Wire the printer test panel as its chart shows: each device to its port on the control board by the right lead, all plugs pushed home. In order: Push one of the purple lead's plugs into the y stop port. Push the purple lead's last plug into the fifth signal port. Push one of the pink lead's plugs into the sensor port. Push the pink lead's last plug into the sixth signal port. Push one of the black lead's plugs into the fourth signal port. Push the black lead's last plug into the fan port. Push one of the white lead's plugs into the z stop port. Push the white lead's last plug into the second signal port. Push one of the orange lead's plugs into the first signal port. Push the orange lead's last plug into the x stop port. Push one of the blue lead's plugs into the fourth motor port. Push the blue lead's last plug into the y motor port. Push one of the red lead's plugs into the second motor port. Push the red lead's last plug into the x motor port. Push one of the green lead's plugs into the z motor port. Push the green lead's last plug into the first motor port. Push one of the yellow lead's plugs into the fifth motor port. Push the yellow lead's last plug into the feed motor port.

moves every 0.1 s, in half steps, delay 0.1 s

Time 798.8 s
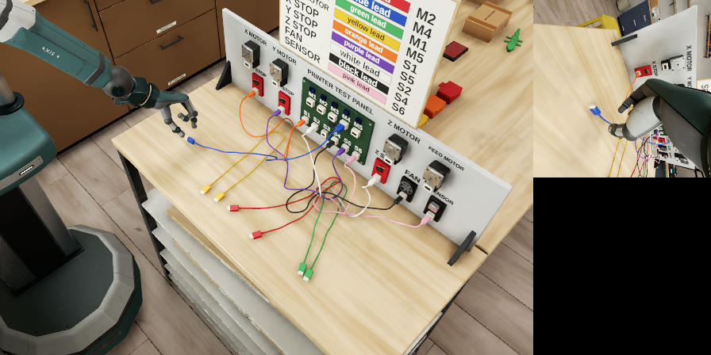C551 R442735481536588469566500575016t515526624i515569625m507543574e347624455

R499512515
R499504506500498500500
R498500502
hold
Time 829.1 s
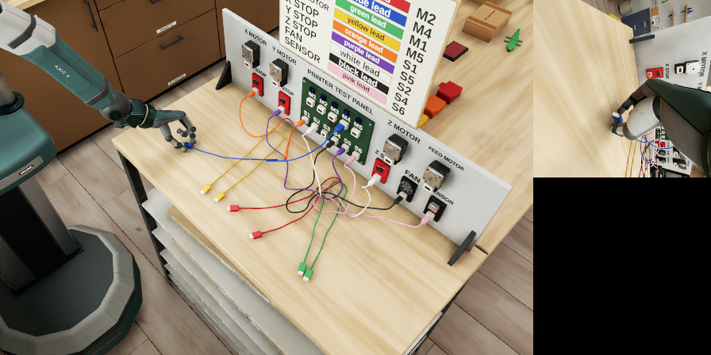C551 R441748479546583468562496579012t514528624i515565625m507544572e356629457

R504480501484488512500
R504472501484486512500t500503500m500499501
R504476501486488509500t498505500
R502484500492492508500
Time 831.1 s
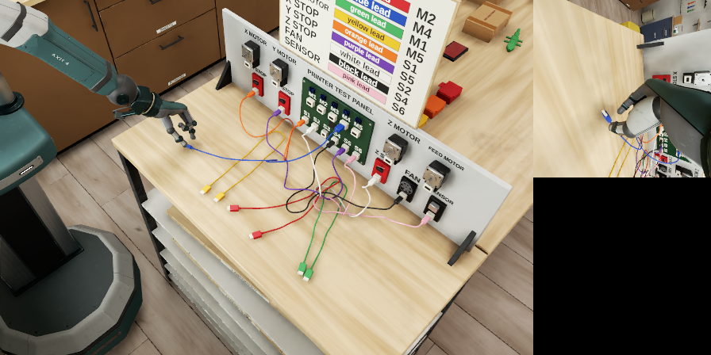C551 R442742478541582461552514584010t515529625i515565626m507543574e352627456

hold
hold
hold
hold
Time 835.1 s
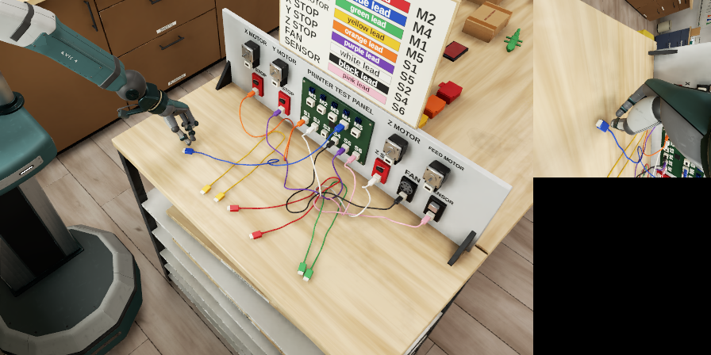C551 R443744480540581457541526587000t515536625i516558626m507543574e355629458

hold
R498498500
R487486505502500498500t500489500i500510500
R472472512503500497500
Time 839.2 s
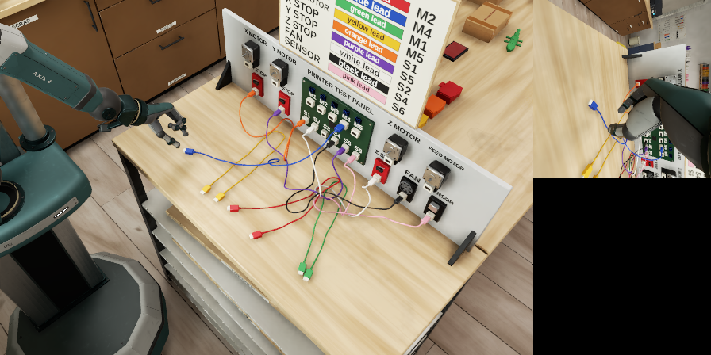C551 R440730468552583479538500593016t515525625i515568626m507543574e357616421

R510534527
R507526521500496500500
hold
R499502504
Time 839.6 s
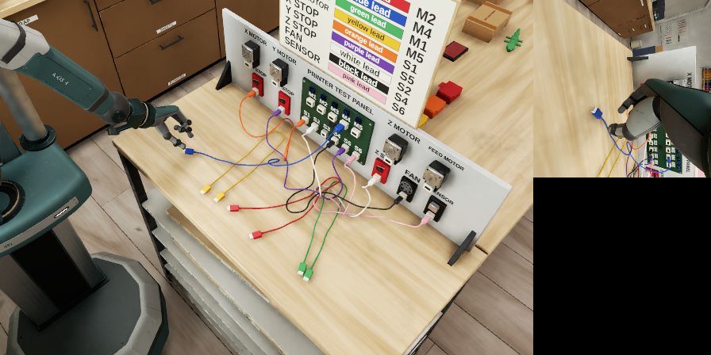C551 R442737473552583480535500594016t515525625i515568626m507543574e364619427

hold
hold
R500514500500498498500
R502526500499498496500
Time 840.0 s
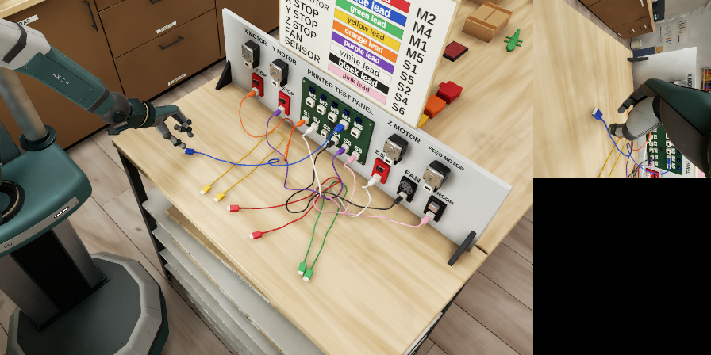C551 R442737473552583481534500594016t515525625i515568626m507543574e365619427

R502534500499496496500
R500534500499496496500
R498530500
R500526500
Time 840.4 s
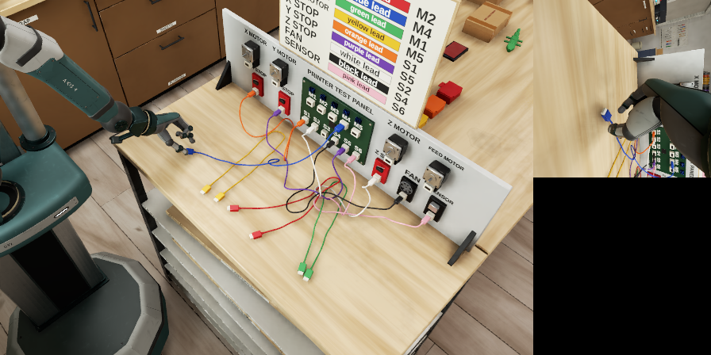C551 R442743473555581481533500595016t515525625i515568626m507543574e370622431

R500522500
R500520500
R500512500
R500504498500500500500
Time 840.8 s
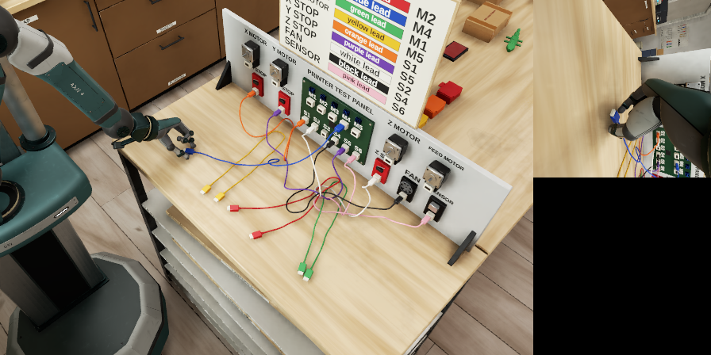C551 R442748474556581481532500595016t514525625i515568626m507543574e374624434

R500504498t501507500i501494500
hold
Rt501507500i501493500
Rt501506499i501491499
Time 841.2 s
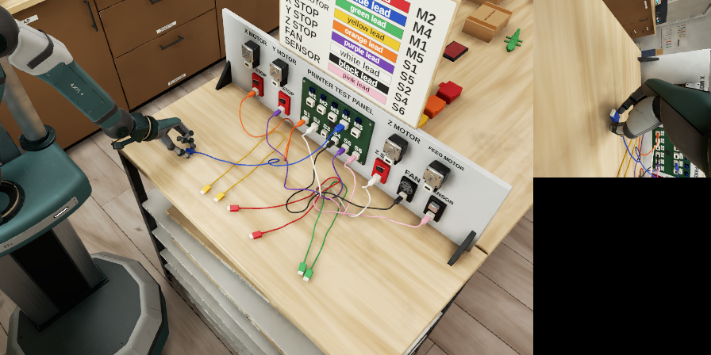C551 R442748474556581481532500595011t514529625i515567626m507543574e374624434

Rt501505500i501491499
Rt500505500i501490499
Rt500499500i501493499
Rt500503499i501492498
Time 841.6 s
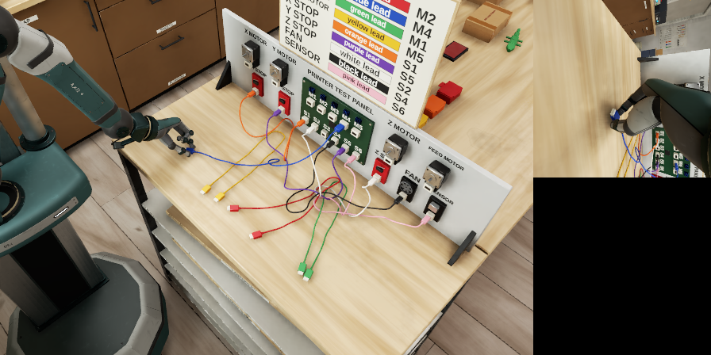C551 R442748474556581482532499595004t515534625i515563627m507543574e374624434

Rt501507497i502489496m500500498
Rt501511496i502487495m500500497
Rm500500497
Rt501510497i502486496m500500497
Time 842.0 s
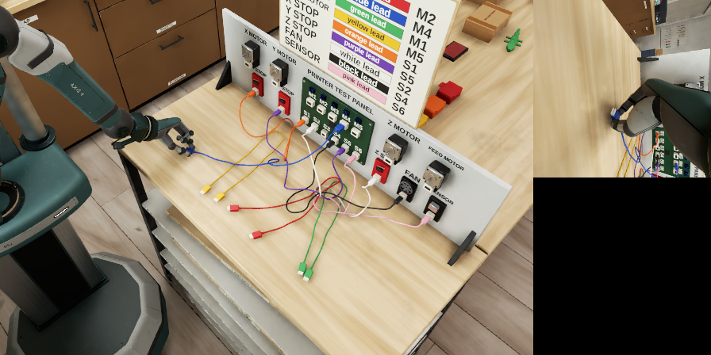C551 R442748474556581482532499595003t515535624i515561626m507543572e374624434

Rm500500497
Rm500500497
Rm500500497
R502504498t500505499i501493498m500500499
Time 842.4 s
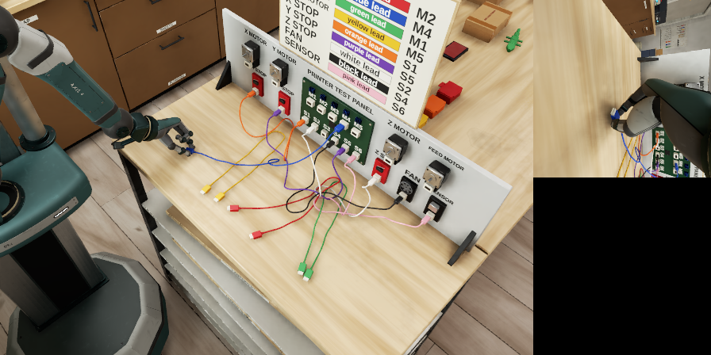C551 R442748474556581482532499595003t515535624i515561626m507543568e374624434

R502502498t500501500i500501500m500500502
R503502497t500498500i500503500m500500502
R505502497t500496500i499505500
R505504497i499505500
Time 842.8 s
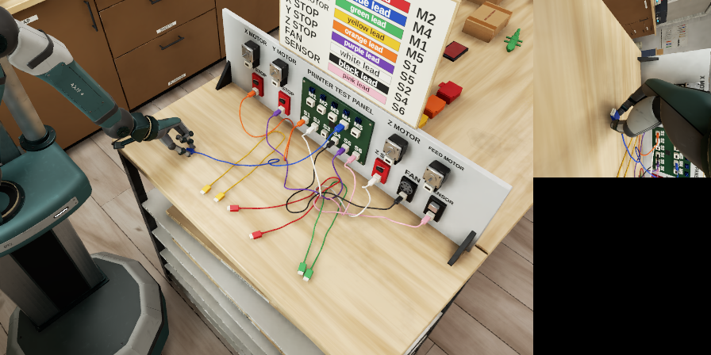C551 R442748474556581481532500595005t515533624i515562626m507543569e374624434

R503506497500500500500t500497500
Rt500500499i499504500
R502506500i499505500
hold
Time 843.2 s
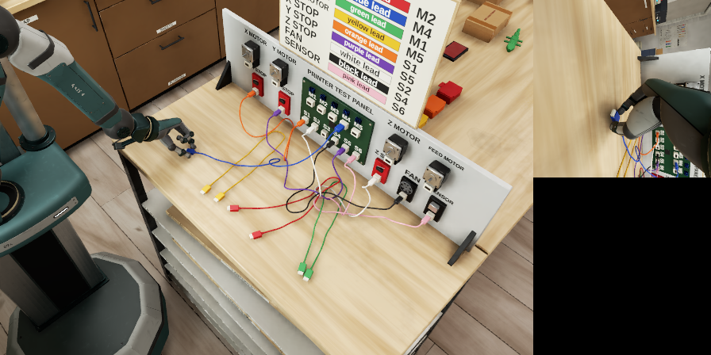C551 R443748473556581481532499595009t515530624i515564625m507544570e374625434

Ri499506501
hold
Rt501500501i499507502
hold
Rt500502501i500497500m499500505
Rt500503501i501493500
hold
Rt501505500i501492499
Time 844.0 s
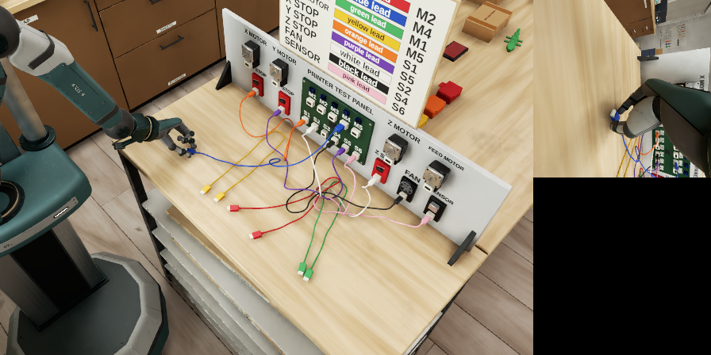C551 R443748474556581481532499595007t514532624i515565626m506543573e375625434

Rt500506500i501491499
Rt500501500
Rt501504499i501491498m500500499
Rt501508497i502488496m500500497
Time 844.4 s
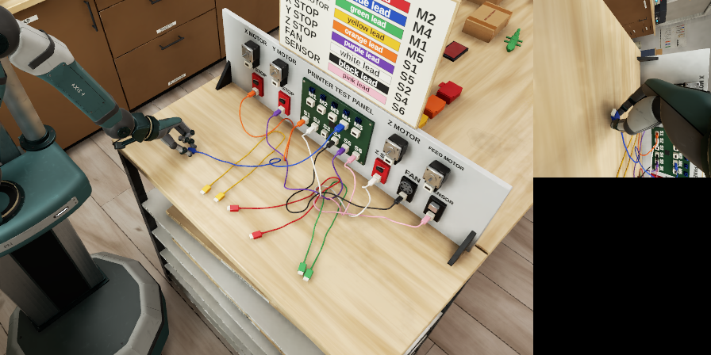C551 R443748474556581482532499595004t514534625i515562627m506544574e374625434

Rt502512496i503486495
Rm500500497
Rt501511496i502484495m500500497
Rt501511497m500500497
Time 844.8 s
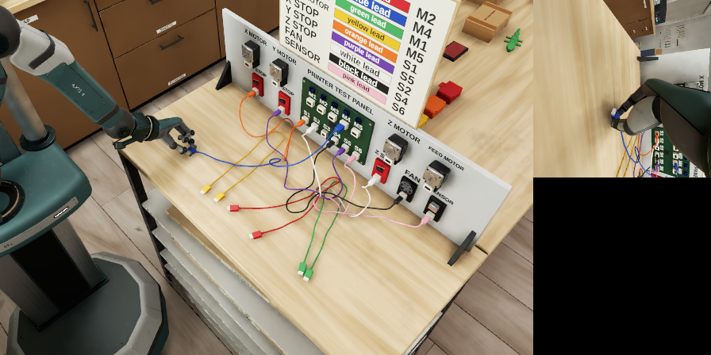C551 R443748474556581482532499595002t515536624i515562627m506544572e375625434

Ri503484495m500500497
hold
Rm500500497
R499506496t500505498i501492498m500500499
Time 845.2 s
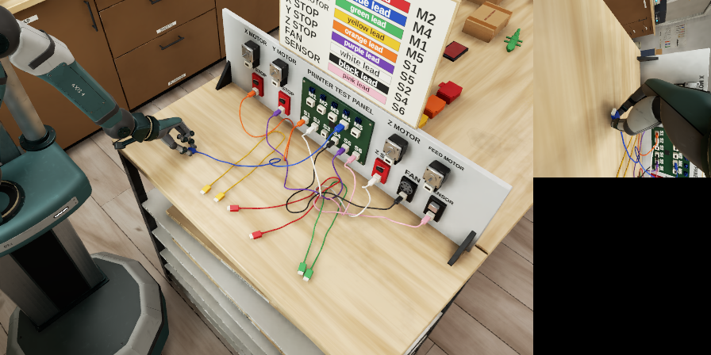C551 R443748474556581482532499595002t515536624i515562627m506544568e375625434

R500502500t500500499i499500500m500500501
R500500502t500498500i500502500
Rt500496500i499505500
Rt500494500i499507499m500500502
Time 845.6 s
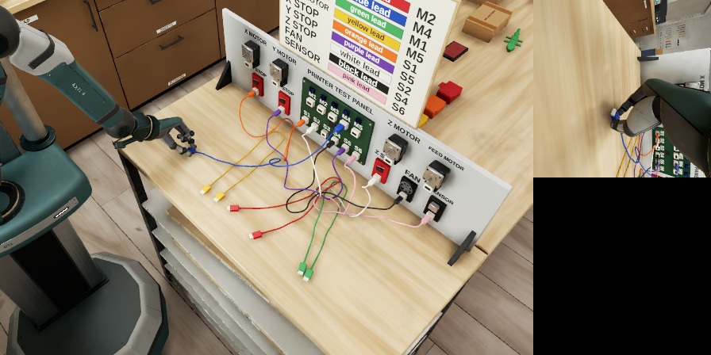C551 R443748474556581482532499595005t515534624i515562627m506544568e374625434

Rt501494500i500505499m500500502
R502500498t500497500m500500502
R503500497i500499500m500500502
R506502499i500498500m500500502
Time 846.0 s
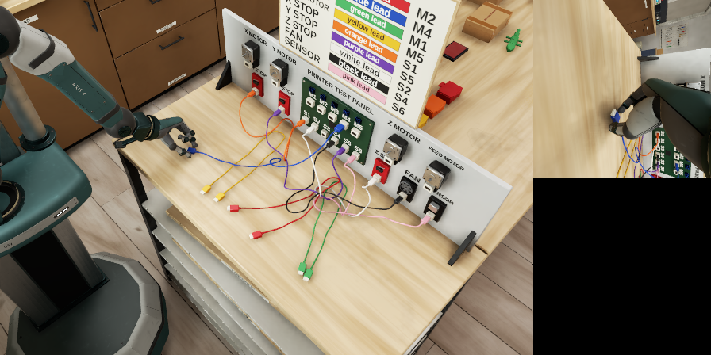C551 R443748474556581481532500595013t515528624i515568626m506544571e374625434

R504504499m500500502
Ri500498500m500500502
Rt501500500m500500502
hold
Ri500498499
hold
R500504498t501501500
hold
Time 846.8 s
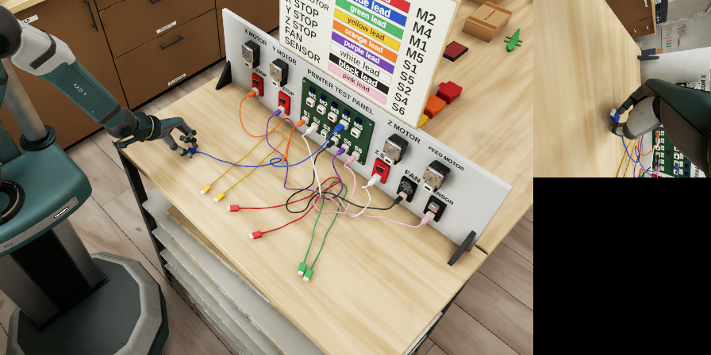C551 R444748474556581481533500595011t514529624i515564625m506544574e375625434

R498504500t501505500i500496500
hold
hold
Rt501505500i501495500
Rt501505500
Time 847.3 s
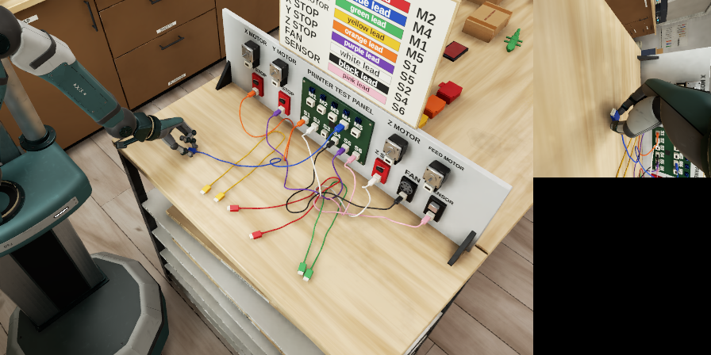C551 R444748474556581481532500595006t514532624i515563625m506544574e375625434

Ri501494500
R500506498t501502499i501496499
Rt501506498i501492498m500500498
R500506498t501510497i502489496m500500497
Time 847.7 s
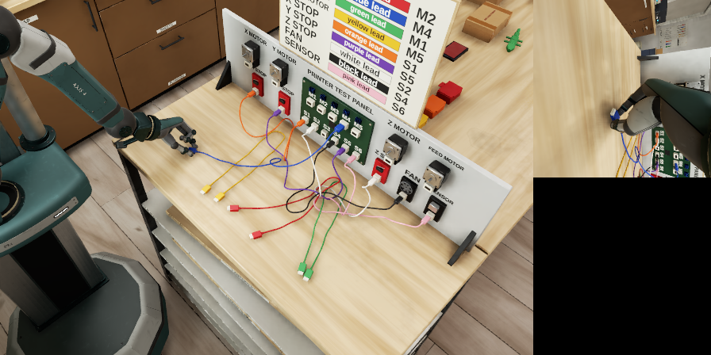C551 R444748474556581481532499595004t515534625i515562626m506544574e375625434

Rt501510497
Rt501511497i502487496m500500497
Rm500500497
Rt501510497m500500497
Rm500500497
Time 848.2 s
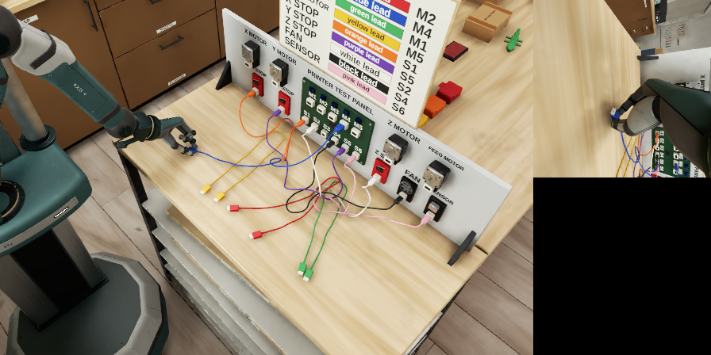C551 R444748474556581481532499595003t515535624i515561626m506544570e375625434

hold
R500506498501504506500t501508498i502489497m500500497
R502508498503510516500t501507498i502491497m500500497
R504508499507518523500t501506499m500500497
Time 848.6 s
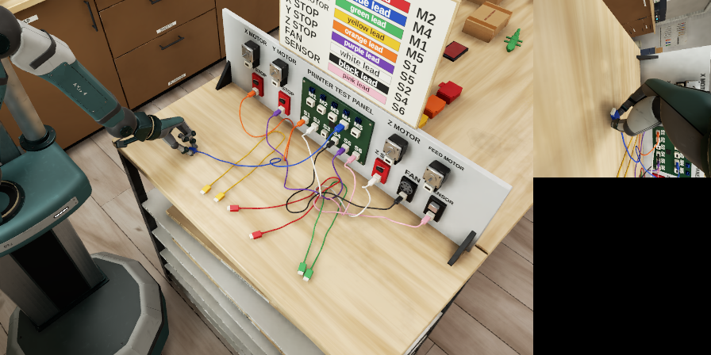C551 R444748474554582481534499594003t515535624i515561626m507544566e375625434

R506508501510526528500t501505499i501493498
R509508502513530532500
R509510502515534530500i501495499m500500501
R511510502516536527500i501497499m500500502
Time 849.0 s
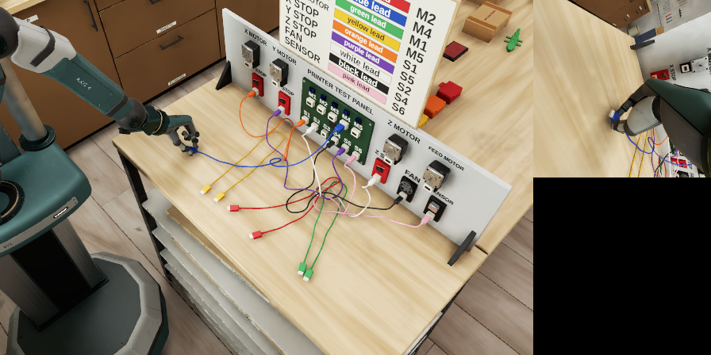C551 R445748475533592480551500586004t513533625i516559625m507544564e375624433

R510510500518538525500t504507498i500498500
R510510500519538522500m500500502
R510510500519538520500t506508498
R510512500521538520500
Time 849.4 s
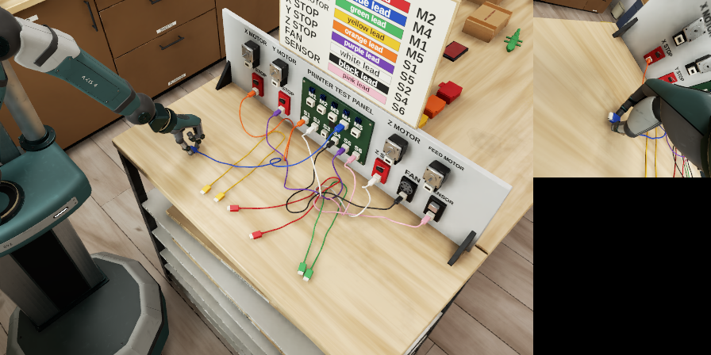C551 R445748475514598486570500572005t511531625i516557625m507544566e376625433

R510512500522540518500
R508512498524540515500m500500501
R508512498525540513500i500499500
R508512498525540511500
